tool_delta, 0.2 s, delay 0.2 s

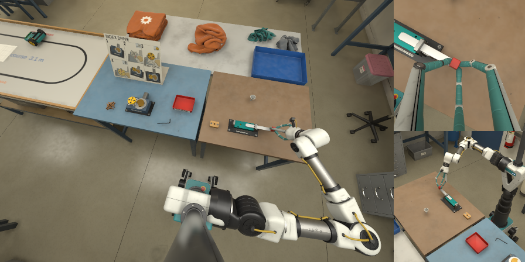R 509 854 340, -6 87 50, 97 17 -18, 17, tips 0 -28 203, 8 2 199, -8 3 200. Base. Camera 1783, -1 93 36, 100 1 0

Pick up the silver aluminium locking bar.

R498440509500500500485t500518496i499489497m501485497 B500500500
